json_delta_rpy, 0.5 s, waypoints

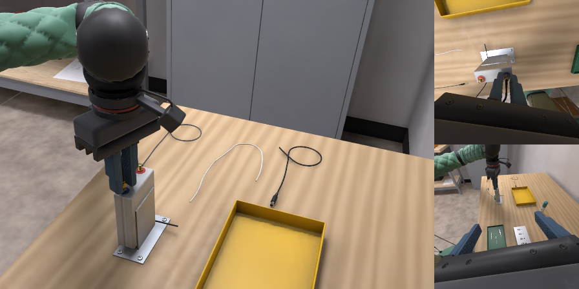R 618 -124 297, 19 87 -46, 97 -11 21, 110. L 633 281 135, 0 0 -100, -42 -91 0, 15. Camera 877 -197 553, -18 81 -55, 97 26 6

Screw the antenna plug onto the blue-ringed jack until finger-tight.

{"right": {"position": {"x": 0.2, "y": 0.1, "z": -0.3}}, "left": {"position": {"x": -0.3, "y": 0.6, "z": -0.2}, "rotation": {"roll": 0.1, "pitch": 0.1, "yaw": 62.7}}}
